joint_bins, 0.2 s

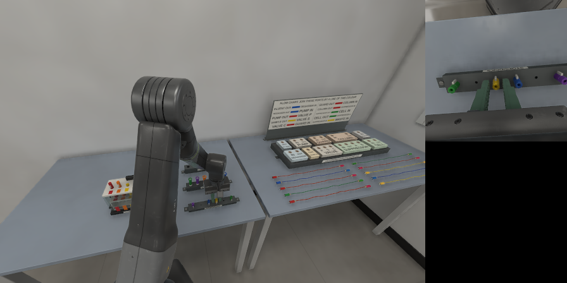R joints 57 40 101 0 39 -27, 241 -394 37, 0 0 -100, 50 87 0, 22. Torso joints 431. Base. Camera -104 -62 691, 62 -55 -56, -67 -74 0

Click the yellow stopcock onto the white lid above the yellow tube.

128 129 128 128 128 128 0 128 128 128 128
